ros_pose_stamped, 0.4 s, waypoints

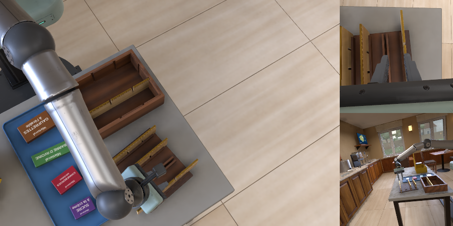R 726 169 102, -9 56 -83, 99 15 -1, 27. Camera 901 31 1148, -28 23 -93, 54 84 5
pose: {position: {x: 0.7257, y: 0.1691, z: 0.1024}, orientation: {x: -0.626, y: -0.722, z: -0.190, w: 0.226}}
gripper: {position: 0.0274}

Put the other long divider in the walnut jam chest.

pose: {position: {x: 0.7460, y: 0.1666, z: 0.0911}, orientation: {x: -0.623, y: -0.724, z: -0.193, w: 0.223}}
